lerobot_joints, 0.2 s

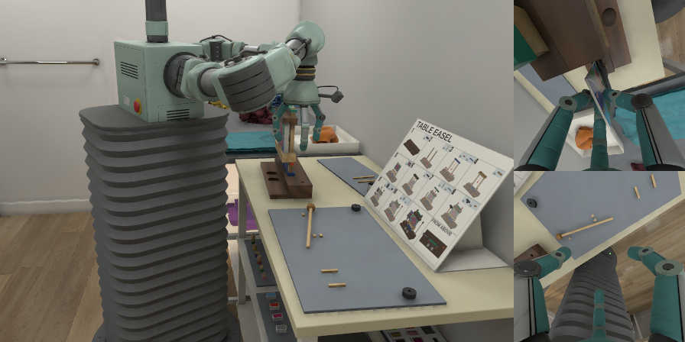R joints 76 106 -54 137 -116 128 -12, 210 -449 282, 0 0 -100, -100 0 0, 93, tips 0 -54 147, 47 27 147, -47 27 147. L joints 95 22 -92 92 122 -100 79, 539 54 210, 10 -9 -99, -92 36 -12, 2, tips 0 14 146, 6 -2 146, -7 -3 147. Torso joints 391. Base. Camera -483 -1277 571, 53 78 -33, 83 -56 2
{"right_j1.pos": 76.2, "right_j2.pos": 106.5, "right_j3.pos": -54.2, "right_j4.pos": 137.0, "right_j5.pos": -116.3, "right_j6.pos": 127.8, "right_j7.pos": -11.8, "right_grip.pos": 65, "right_thumb_x.pos": 0.0, "right_thumb_y.pos": -54.4, "right_thumb_z.pos": 146.6, "right_index_x.pos": 47.5, "right_index_y.pos": 26.8, "right_index_z.pos": 146.8, "right_middle_x.pos": -47.3, "right_middle_y.pos": 27.0, "right_middle_z.pos": 146.9, "left_j1.pos": 94.9, "left_j2.pos": 22.4, "left_j3.pos": -91.8, "left_j4.pos": 92.3, "left_j5.pos": 121.6, "left_j6.pos": -99.7, "left_j7.pos": 79.2, "left_grip.pos": 2, "left_thumb_x.pos": 0.0, "left_thumb_y.pos": 14.2, "left_thumb_z.pos": 145.8, "left_index_x.pos": 5.6, "left_index_y.pos": -1.6, "left_index_z.pos": 146.2, "left_middle_x.pos": -6.6, "left_middle_y.pos": -2.9, "left_middle_z.pos": 146.6, "t1.pos": 391.2, "forward.pos": 0.0, "left.pos": 0.0, "turn_left.pos": 0.0}

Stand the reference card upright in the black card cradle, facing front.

{"right_j1.pos": 76.3, "right_j2.pos": 106.5, "right_j3.pos": -54.3, "right_j4.pos": 137.1, "right_j5.pos": -116.3, "right_j6.pos": 127.8, "right_j7.pos": -11.8, "right_grip.pos": 65, "right_thumb_x.pos": 0.0, "right_thumb_y.pos": -54.6, "right_thumb_z.pos": 146.7, "right_index_x.pos": 46.9, "right_index_y.pos": 26.3, "right_index_z.pos": 146.7, "right_middle_x.pos": -46.9, "right_middle_y.pos": 26.5, "right_middle_z.pos": 146.9, "left_j1.pos": 94.8, "left_j2.pos": 22.4, "left_j3.pos": -91.8, "left_j4.pos": 92.2, "left_j5.pos": 121.5, "left_j6.pos": -99.7, "left_j7.pos": 79.1, "left_grip.pos": 0, "left_thumb_x.pos": 0.0, "left_thumb_y.pos": 13.4, "left_thumb_z.pos": 145.9, "left_index_x.pos": 3.1, "left_index_y.pos": -1.1, "left_index_z.pos": 145.2, "left_middle_x.pos": -4.1, "left_middle_y.pos": -1.4, "left_middle_z.pos": 145.6, "t1.pos": 391.1, "forward.pos": 0.0, "left.pos": 0.0, "turn_left.pos": 0.0}
